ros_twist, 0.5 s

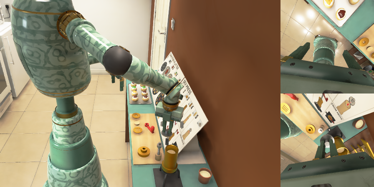R 300 -554 216, 0 0 -100, 60 -80 0, 15. L 346 35 142, 0 0 -100, 0 -100 0, 110. Base. Camera -252 -1186 881, 46 73 -51, 86 -51 4

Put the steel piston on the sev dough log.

right_twist: {linear: {x: -0.059, y: -0.149, z: 0.018}, angular: {x: 0.00, y: 0.01, z: 0.27}}
right_gripper: {position: 0.008}
left_twist: {linear: {x: 0.000, y: 0.000, z: 0.000}, angular: {x: 0.00, y: 0.00, z: 0.00}}
left_gripper: {position: 0.110}
cmd_vel: {linear: {x: 0.000, y: 0.000}, angular: {z: 0.000}}
